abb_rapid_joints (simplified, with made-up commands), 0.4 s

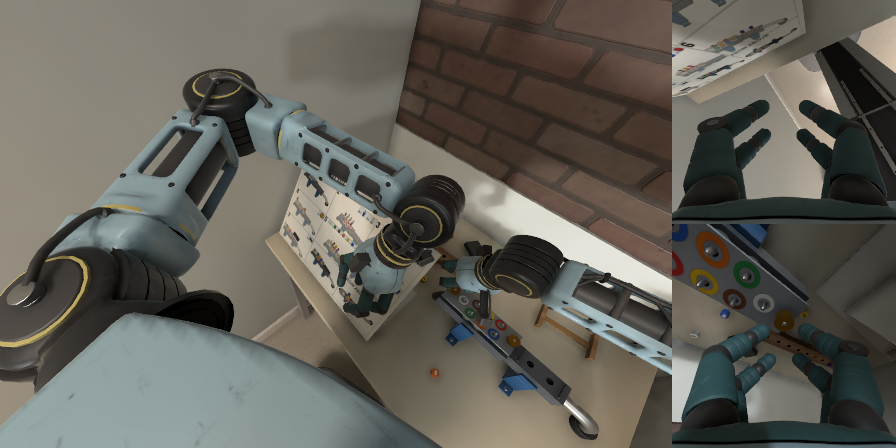R joints 77 42 -95 117 57 -73 -28, 458 -91 985, 32 10 -94, -31 95 0, 29, tips 18 -22 131, 19 23 131, -19 17 130, -19 -17 130. L joints 97 28 -96 124 -72 97 -40, 273 90 1082, -23 25 -94, -72 -69 -1, 30, tips 18 23 131, 19 -23 131, -19 -23 131, -19 23 131. Torso joints 804. Base. Camera 118 37 1496, 52 31 -80, 50 -86 0
T_ROB_R: MoveAbsJ [77.0,42.3,-94.8,117.2,57.3,-72.6,-28.0], v10, fine, tool0;
T_ROB_R: g_MoveTo 28.6;
T_ROB_R: Set_thumb [18.4,-22.2,131.2];
T_ROB_R: Set_index [18.6,22.6,131.4];
T_ROB_R: Set_middle [-18.6,17.3,130.3];
T_ROB_R: Set_ring [-18.6,-17.2,129.9];
T_ROB_L: MoveAbsJ [96.8,27.7,-96.3,124.3,-71.8,97.2,-39.8], v10, fine, tool0;
T_ROB_L: g_MoveTo 29.9;
T_ROB_L: Set_thumb [18.4,23.2,131.5];
T_ROB_L: Set_index [18.6,-22.9,130.8];
T_ROB_L: Set_middle [-18.6,-22.9,131.1];
T_ROB_L: Set_ring [-18.6,22.9,131.2];
Set_torso [804.3];
Set_base [0.0,0.0,0.0];

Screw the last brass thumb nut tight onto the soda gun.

T_ROB_R: MoveAbsJ [79.1,46.3,-95.5,110.7,81.1,-60.4,-99.9], v80, fine, tool0;
T_ROB_R: g_MoveTo 30.1;
T_ROB_R: Set_thumb [18.3,-22.7,131.2];
T_ROB_R: Set_index [18.6,22.6,130.9];
T_ROB_R: Set_middle [-18.6,21.7,130.5];
T_ROB_R: Set_ring [-18.6,-22.0,130.9];
T_ROB_L: MoveAbsJ [96.7,27.7,-96.3,124.2,-71.9,97.2,-39.9], v10, fine, tool0;
T_ROB_L: g_MoveTo 29.7;
T_ROB_L: Set_thumb [18.4,23.1,131.5];
T_ROB_L: Set_index [18.6,-23.0,130.8];
T_ROB_L: Set_middle [-18.6,-22.1,130.3];
T_ROB_L: Set_ring [-18.6,22.8,131.2];
Set_base [-0.1,0.0,0.0];
